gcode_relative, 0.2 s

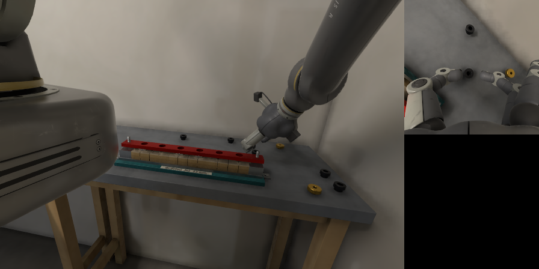R 605 -182 47, 49 40 -77, 82 -52 24, 35, tips 0 -31 157, 30 124 158, 0 27 159, -30 124 158. Base. Camera 15 -262 268, 85 41 -33, 45 -89 5

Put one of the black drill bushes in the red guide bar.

G91 G1 X1.2 Y0.7 Z-3.2 A-6.6 B6.9 C0.0 S32.1
M100 (thumb) 0.0 -1.2 0.9
M100 (index) 0.0 1.3 -1.4
M100 (middle) 0.0 -0.7 1.1
M100 (ring) 0.0 1.0 -2.0
